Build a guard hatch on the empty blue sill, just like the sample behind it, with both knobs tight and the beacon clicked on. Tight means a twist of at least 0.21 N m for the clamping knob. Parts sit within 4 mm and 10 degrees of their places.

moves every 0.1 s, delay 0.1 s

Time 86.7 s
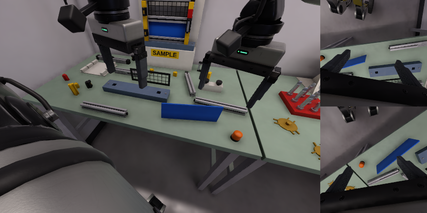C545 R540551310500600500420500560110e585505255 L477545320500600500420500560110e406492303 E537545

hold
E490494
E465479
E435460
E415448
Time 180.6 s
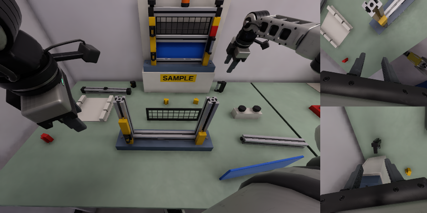C545 R587580398502596528491528404054e594526312 L448558295491597522553523419041e389507249 E478545

R508535503499506499500 L438500497505488499500e473517450
R504518502 L438500498505488499500e479517451
R501506501500501500500 L438500499505489499500e485517455
L438501502506489499500e490516460
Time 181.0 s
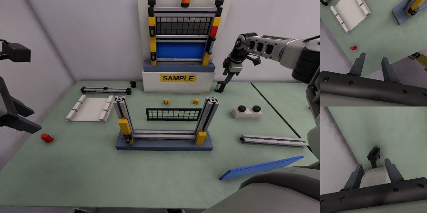C545 R591596400505597525483526405054e590532315 L417558294489595528568528432041e375516222 E478545

L438504505506489499500e493515465
L439505509506489499500
L443506512506489498500
L450506514505490498500
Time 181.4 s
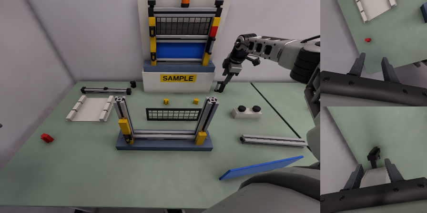C545 R590596400505597525483526405054e590532315 L391560296486593535579532447041e373522210 E478545

L464505511504493499500
L482502506
L494500502
hold
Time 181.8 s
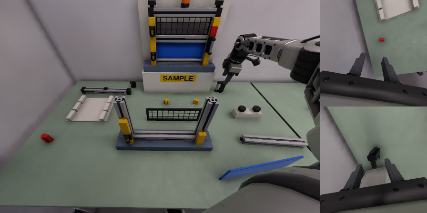C545 R590596400505597525483526405054e590532315 L378562300485591537583532455041e373523209 E478545

L501500501
L501500501
hold
hold
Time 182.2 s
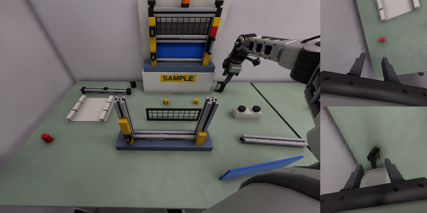C545 R590596400505597525483526405054e590532315 L378562300484591538583533455041e373523209 E478545

R501512503
R501525506
R501530507500499500500
R501525507
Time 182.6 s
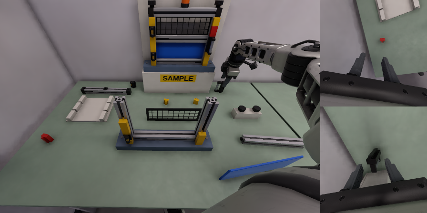C545 R591603402505597525483526405054e587535317 L378562300484591537583533455041e373523209 E478545

R501516505
R500508502
R501503501
R500501500
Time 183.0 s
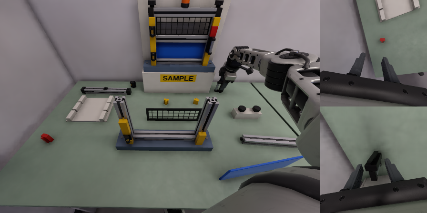C545 R591609403505597525483526405054e580540320 L378562300484591538583533455041e373523209 E478545

hold
hold
hold
hold
R500500500500500501460
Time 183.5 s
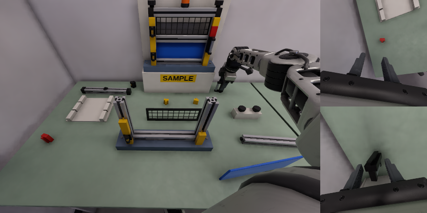C545 R591609403505597525483526405054e580540319 L378562300484591538583533455041e373523209 E478545

R500500500500500501460
R500500500500500500461
hold
R500494500
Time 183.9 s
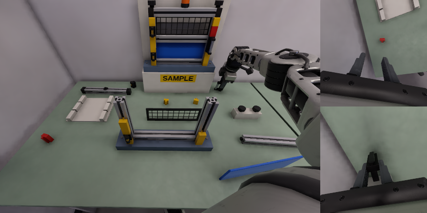C545 R591609404504597526483526405025e581540319 L378562300484591538583533455041e373523209 E478545

R500480499
R499464495501497499500
R497452488501491499500
R495445484502487500500
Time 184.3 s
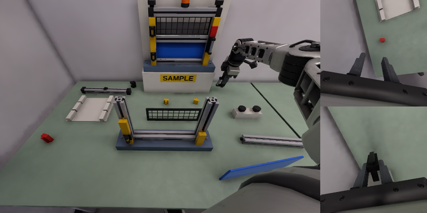C545 R590595401504596527489527404025e590532315 L378562300484591537583533455041e373523209 E478545

R494443482502486500500
R493443481502485499500
R493443481502485499500
R493443481503485499500
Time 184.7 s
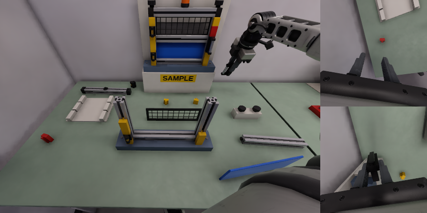C545 R588571393499595531510531405025e601524305 L378562300484591537583533455041e373523209 E478545

R493443481503485499500
R488445480503484498500
R479450478504483498500
R467461476504482498500
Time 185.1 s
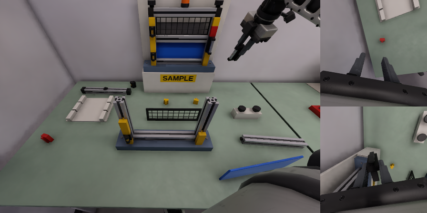C545 R582548384494593535532536412025e606521300 L378562300484591537583533455041e373523209 E478545

R456475476504482497500
R448487477504484497500e501495497
R443495477504485498500
R441499480504485498500
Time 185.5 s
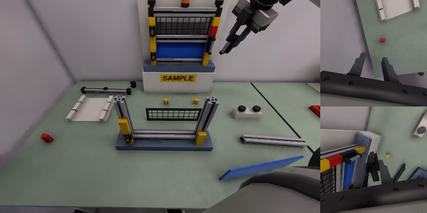C545 R561540374489591539554539425025e607519299 L378561300484591537583533455041e373523209 E478545

R441503485505484498500
R444506492505485498500
R450508499504488498500
R464508503503491498500
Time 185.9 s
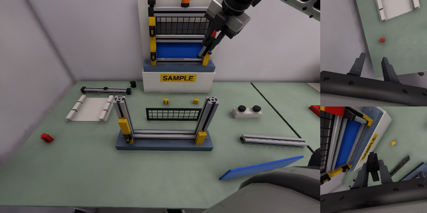C545 R537542370483589543569541441025e601517305 L378561300484591538583533455041e373523209 E478545

R481505503502495499500
R494501501
R499500500
hold
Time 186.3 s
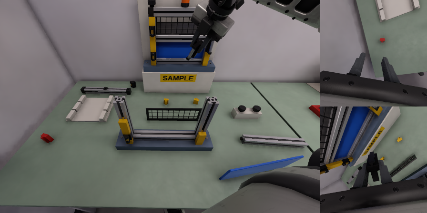C545 R532544370482588544572542445025e598516307 L378561300484591538583533455041e373523209 E478545

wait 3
B499500500
B493500500
B484500500
B480500500
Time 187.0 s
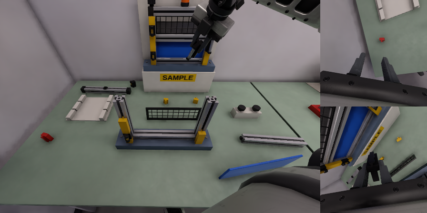C546 R533544370483588543572541445025e598516307 L378562300484591537583532455041e373523210 E478545

B486500499
B495500496
B501500490
B502500481
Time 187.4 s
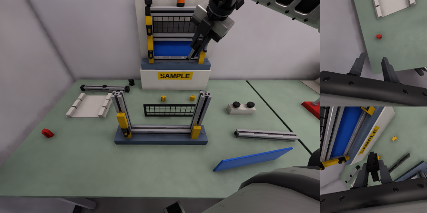C545 R533544370482588544572542445025e599516306 L378562300484591538583533455041e373523209 E478545

B501500471
L501500500 B500500462
R501500500 L501500501 B500500454
R501500500 B500500447
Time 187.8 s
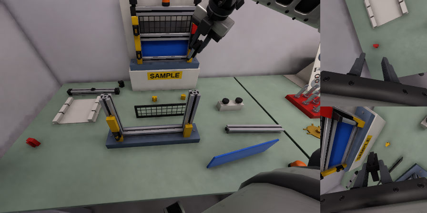C545 R533544370482588544572542445025e599516306 L378562300484591538583533455041e373523210 E478545

B500500440
R501499500 B500500434
B500500429
L500500501 B499500425
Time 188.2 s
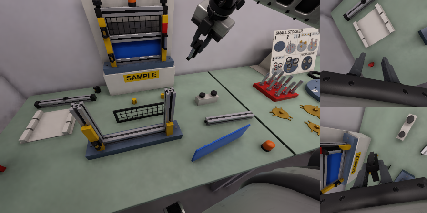C545 R533544370482588544572542445025e599516306 L378561300484591537583533455041e373523210 E478545

B499500422
R501500499 L501500500 B500500420
B501500418
B500500418
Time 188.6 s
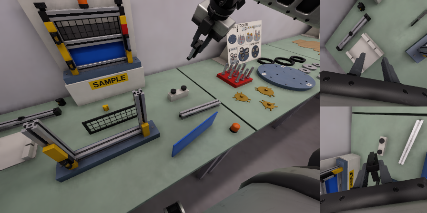C545 R533544370482588544572542445025e596516309 L378562301484591537583533455041e373523206 E478545

B500500419
B500500420
B500500423
B500500427
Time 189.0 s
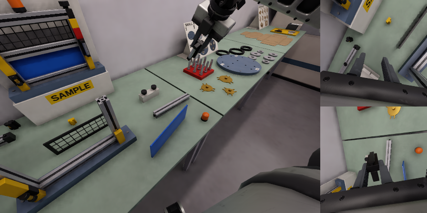C545 R533544370482588544572542445025e599516306 L378562300484591537583533455041e373523210 E478545

B500500432
R499500500 B500500438
B500500445
B500500452
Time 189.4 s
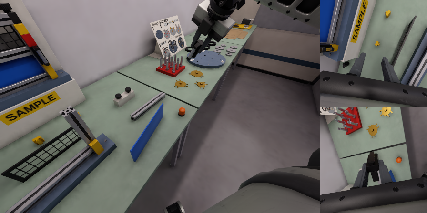C545 R533544370482588544572542445025e597516308 L378562300484591537583533455041e373523207 E478545

L499500499 B500500459
R499499500 B500500467
B500500476
B500500485
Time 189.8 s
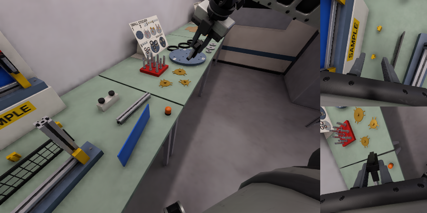C545 R533544370482588544572542445025e599516306 L378562300484591537583533455041e373523210 E478545

R499500500 L499500499
hold
R499500500
hold
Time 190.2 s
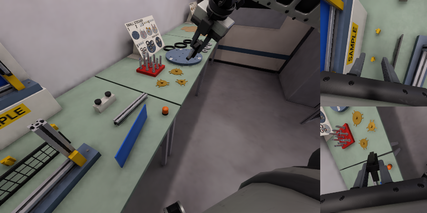C545 R532544370482588544572542445025e599516307 L378562300484591537583533455041e373523209 E478545

hold
E502500
E516500
E543500
E576500
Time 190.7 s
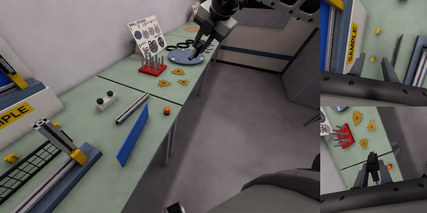C545 R537544369484588544570542442025e601516303 L380562304486591538582533452041e372523214 E480545

E608500
E632500
E644500
E644500
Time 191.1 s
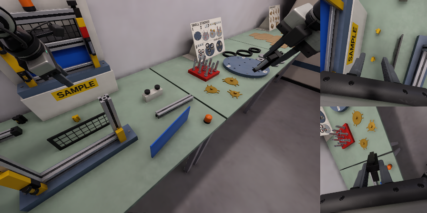C545 R604544330509588546531542414025e625516240 L436562355507591540545533417041e383523281 E511545

E631500
E606500
E572500
hold
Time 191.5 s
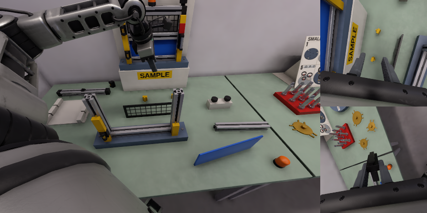C545 R640544267530588536486542410025e615516179 L504562370525591532500533405041e422523330 E539545

hold
hold
hold
hold
hold
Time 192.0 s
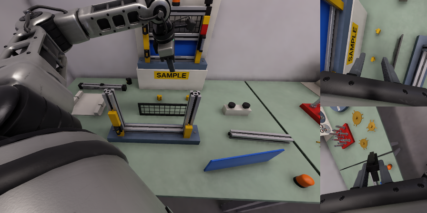C545 R642544259532588534481542411025e612516172 L512562369527591530495533406041e428523335 E542545

hold
R483500508496493499500
R465500517492486498500
R452500524489481497500
R446500527489478497500
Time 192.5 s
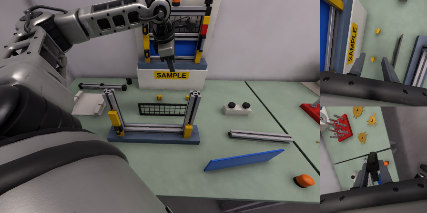C545 R632544264529590532494535406025e613515176 L512562369527591530495533406041e428523335 E542545

R444500527489477497500e500483536
R444500527489477498500e498482538
R444499527489477499500e495482543
R444500527489476499500
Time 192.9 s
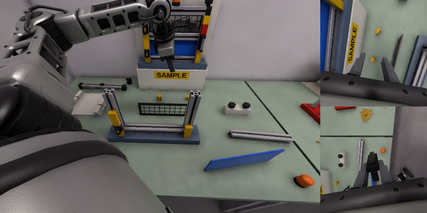C545 R608544275523594525528518406025e613508191 L512561369527591530495533406041e428523335 E542545

R444500527490476500500
R444500527491476500500
R444500527492476500500
R444500527492476501500
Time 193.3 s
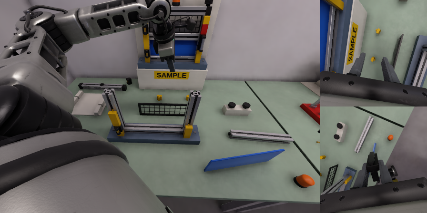C545 R581544289516597517564503423025e606501217 L512561369527591530495533406041e428523335 E542545

R444500527492476501500
R444500527492475502500
R444500527493475502500
R445499527494475503500
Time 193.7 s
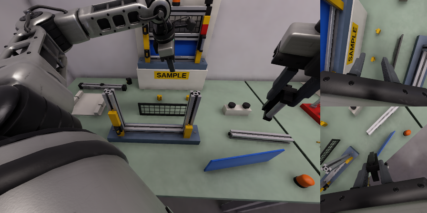C545 R559544299510599510585497448025e597500233 L512561369527591530495533406041e428523335 E542545

R445499527494475503500
R446500527495476503500
R450500524496478503500
R458500520497482503500
